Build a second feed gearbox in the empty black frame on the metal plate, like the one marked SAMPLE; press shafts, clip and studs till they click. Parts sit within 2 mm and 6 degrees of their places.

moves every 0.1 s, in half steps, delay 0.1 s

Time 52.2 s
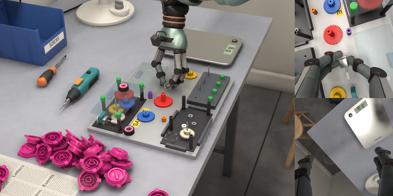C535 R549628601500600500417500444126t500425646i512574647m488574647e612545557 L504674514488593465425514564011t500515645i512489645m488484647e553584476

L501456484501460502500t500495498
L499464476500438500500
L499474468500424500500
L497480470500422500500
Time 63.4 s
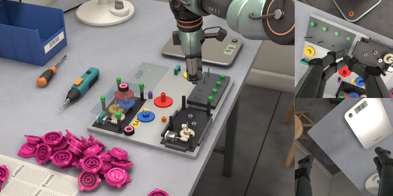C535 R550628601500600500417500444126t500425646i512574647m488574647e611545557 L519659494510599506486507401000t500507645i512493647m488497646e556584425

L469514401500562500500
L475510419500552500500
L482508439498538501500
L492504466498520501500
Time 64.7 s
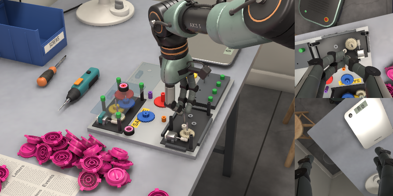C535 R550628601500600500417500444126t500425646i512574647m488574647e612545557 L511663470511599498438505421000t500507645i512493647m488497646e546574410

L502506499
L502506499
L502506499
L503506500
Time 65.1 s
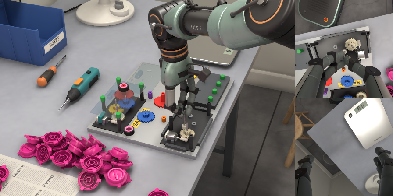C535 R550628601500600500417500444126t500425646i512574647m488574647e611545557 L511665470511599497438504421000t500507645i512493647m488497646e547575411

L503504500
hold
hold
hold
hold
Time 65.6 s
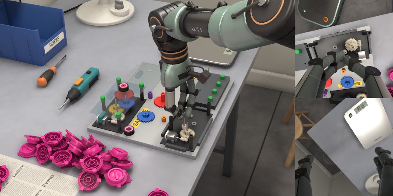C535 R550628601500600500417500444126t500425646i512574647m488574647e611545557 L511666470511599497438504421000t500507645i512493647m488497646e547576412

L503500498
L503502498t500497499i500505498
L502506499
L502506499
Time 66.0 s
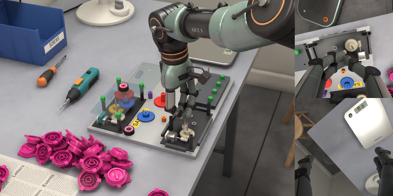C535 R550628601500600500417500444126t500425646i512574647m488574647e611545557 L511667470511599497438504421000t500507645i512494647m488497646e548576412

L503506500
hold
hold
hold
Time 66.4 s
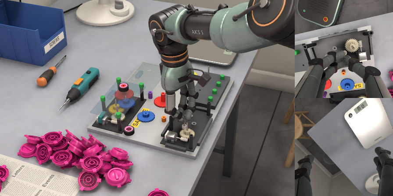C535 R550628601500600500417500444126t500425646i512574647m488574647e611545557 L511668470511599497438505421000t500507646i512494647m488497646e548577413

Lt500498499i500502499
Lt500499500i500501500m500501500
L502498499t500502500i500498500m500498500
Lt500503500i500497500m500497500
Lt500504500i500496500m500495500
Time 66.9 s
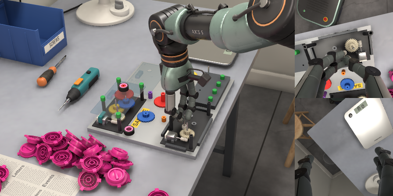C535 R550628601500600500417500444126t500425646i512574647m488574647e611545557 L511668470511599497438504421000t500508646i512493647m488496647e548577413

Lt500507500i500493500m500491500
Li500495500m500492500
hold
Lt500501500
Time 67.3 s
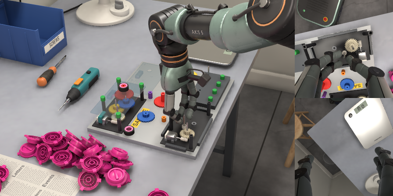C535 R550628601500600500417500444126t500425646i512574647m488574647e611545557 L511668470511599497438504421009t500514646i512487647m488489646e548577413

hold
L503490500
L503476500498502501500
L511468502493506510500
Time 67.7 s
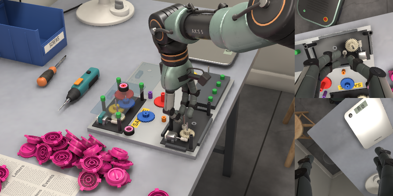C535 R550628601500600500417500444126t500425646i512574647m488574647e611545557 L511667470510599497438504421012t500515646i512486647m488486646e548576413

L523470508487514527500
L530480513485516534500
L526494511487514530500
L515504506492508519500
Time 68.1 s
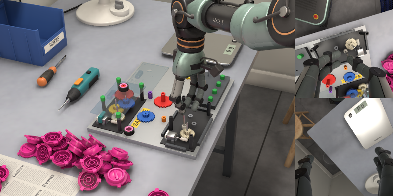C535 R550628601500600500417500444126t500425646i512574647m488574647e611545557 L514662471493599489432487427012t500515646i512486647m488486646e556579412

L507506502494504509500
L503504500
hold
hold
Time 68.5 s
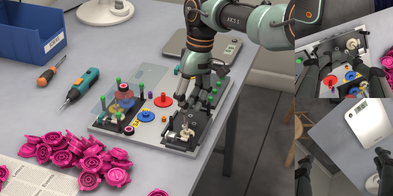C535 R550628601500600500417500444126t500425646i512574647m488574647e612545557 L515664472487598486431481430012t500515646i512486647m488486646e563582415

hold
hold
L502504499
L500512497
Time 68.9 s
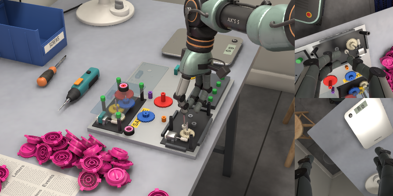C535 R550628601500600500417500444126t500425646i512574647m488574647e611545557 L516664472487598486431481430012t500515646i512486647m488486646e563582415

L499516496
L499514496
L502514496500500500500
L502512496t500503501
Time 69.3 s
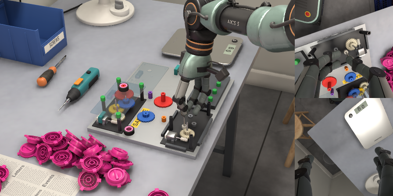C535 R550628601500600500417500444126t500425646i512574647m488574647e611545557 L515665471486598486431480430010t500513644i512486647m488486646e563582416

hold
Lt500504502
L503508498t500509503i500495500m500495500
L511490502t500513503i500493500m500493500
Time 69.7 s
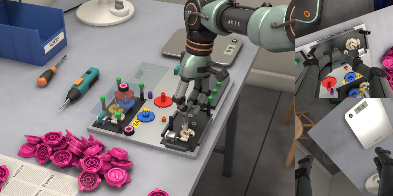C535 R550628601500600500417500444126t500425646i512574647m488574647e611545557 L515665471485598486431479430010t500513644i512486647m488486646e563582416

L517472512t500513503
L519460543503502498500t500508501
L520460574505504496500t500499499
L514476596506508495500t500496499
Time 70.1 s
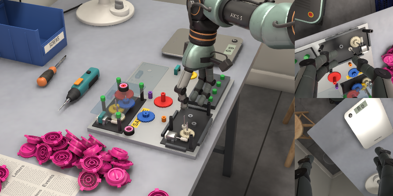C535 R549628601500600500417500444126t500425646i512574647m488574647e611545557 L517660477487598487430481431030t500526647i512479647m488480646e565583417

L510494607507510492500
L506506608507508492500
L504508606507508492500
L504510606507510492500
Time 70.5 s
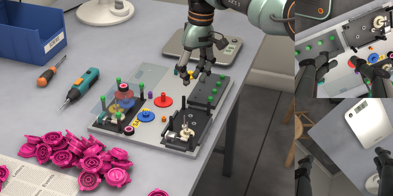C535 R550628601500600500417500444126t500425646i512574647m488574647e611545557 L519660499491599492426488434026t500522646i512479647m488479646e568589435

L503512605507510492500
L503520605507508492500
L504530596507508492500
L505538566
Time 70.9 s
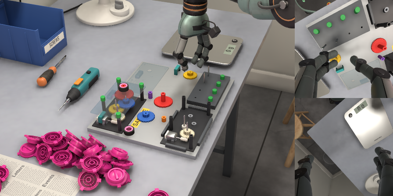C535 R550628601500600500417500444126t500425646i512574647m488574647e611545557 L520663521496600497421495439026t500522646i512479647m488479646e567590456

L503538535503504498500
L503524510
L501508502503500500500
hold
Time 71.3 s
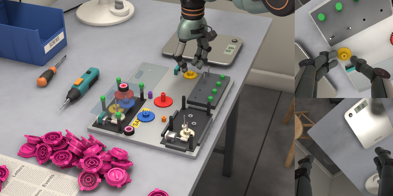C535 R549628601500600500417500444126t500425646i512574647m488574647e612545557 L520670528498600498420498441026t500522646i512479647m488479646e564589465

hold
hold
hold
L502510499
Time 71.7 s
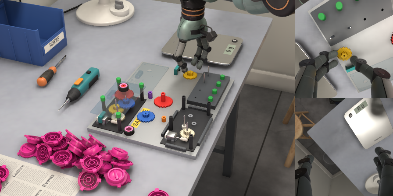C535 R550628601500600500417500444126t500425646i512574647m488574647e611545557 L520670528498600499420498440026t500522646i512479647m488479646e564589465

L500520497
L500524497
L502518499
hold
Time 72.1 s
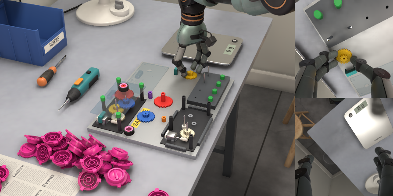C535 R549628601500600500417500444126t500425646i512574647m488574647e612545557 L520674528498600499420498440026t500522646i512479647m488479646e563588466

L503502500
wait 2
Lt500499500i500504500m500504500
Li500505500m500505500
hold
Li500506500m500502500
Li500506500m500499500
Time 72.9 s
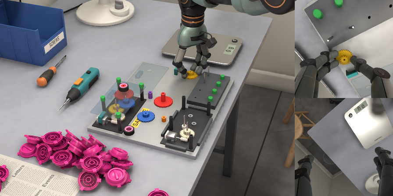C535 R550628601500600500417500444126t500425646i512574647m488574647e612545557 L520675528498600499420498440023t500522646i512481647m488483647e563588467

Li500506500
Li500507499
Lt500496499i500504498m500503499
Lt500493498i500507498m500505499
Li500506498
L499496496i500506498m500504499
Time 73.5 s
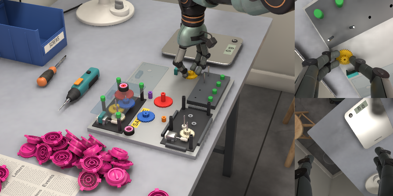C535 R550628601500600500417500444126t500425646i512574647m488574647e611545557 L520675528498600499420498440018t500519645i512484647m488483646e563588467

L500480493t500496499i500506498m500505499
L500460487t500495498m500505498
L497450460t500493498i500507498
L494452425t500492497i500507497m500506498
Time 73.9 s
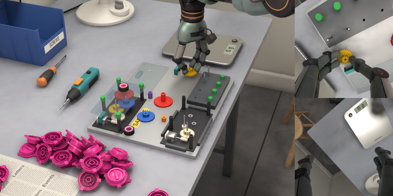C535 R549628601500600500417500444126t500425646i512574647m488574647e611545557 L520670527498600499420498440017t500519645i512485647m488485646e564589464

L490466400
L488478394t500490497i500508497m500507498
L488486390
L487488392t500489495i500510496m500508497
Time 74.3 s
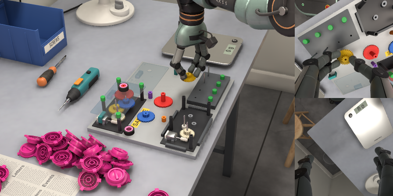C535 R550628601500600500417500444126t500425646i512574647m488574647e611545557 L517664507498600499420498440017t500519645i512485647m488485646e564590446

L488488394t500488495m500509497
L489488391
L489490391
L489492398
